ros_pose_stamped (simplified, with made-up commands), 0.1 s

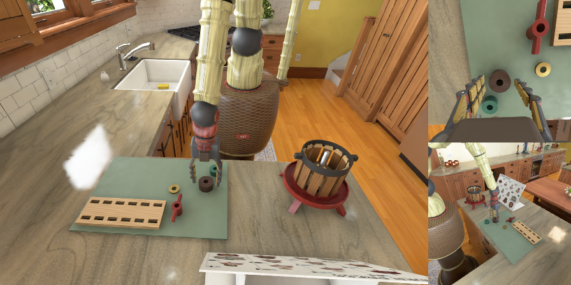R 481 -161 54, 0 0 -100, -4 -100 0, 74. Base. Camera 1028 -127 653, -79 -1 -62, -2 100 1
pose: {position: {x: 0.4806, y: -0.1613, z: 0.0535}, orientation: {x: -1.000, y: 0.018, z: -0.001, w: 0.001}}
gripper: {position: 0.0738}
base: {forward: 0.0000, left: 0.0000, turn_left: 0.000}

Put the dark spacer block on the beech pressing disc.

pose: {position: {x: 0.4815, y: -0.1616, z: 0.0389}, orientation: {x: -1.000, y: 0.018, z: 0.000, w: 0.001}}
gripper: {position: 0.0428}
base: {forward: 0.0000, left: -0.0001, turn_left: 0.000}
